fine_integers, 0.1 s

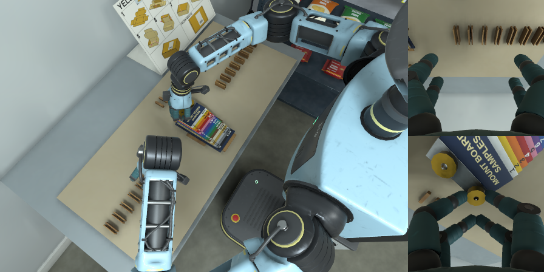R 503 35 940, 12 13 -98, -76 65 0, 18, tips 18 -17 130, 19 17 130, -19 6 126, -19 -6 127. L 432 240 1019, 34 1 -94, -1 100 1, 98, tips 19 57 131, 19 -57 131, -19 -57 132, -19 57 131. Base. Camera 195 328 1674, 23 -34 -91, -83 -55 -1
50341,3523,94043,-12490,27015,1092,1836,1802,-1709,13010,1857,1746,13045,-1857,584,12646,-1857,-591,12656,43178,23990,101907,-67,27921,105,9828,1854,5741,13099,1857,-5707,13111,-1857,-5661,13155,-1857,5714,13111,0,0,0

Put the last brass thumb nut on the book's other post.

51044,2316,93774,-3278,29656,251,348,1833,-463,12559,1857,-428,12131,-1857,-211,12268,-1857,207,12277,43222,23936,101905,-66,27924,117,9846,1854,5810,13073,1857,-5714,13104,-1857,-5695,13147,-1857,5746,13103,-13,-3,-2
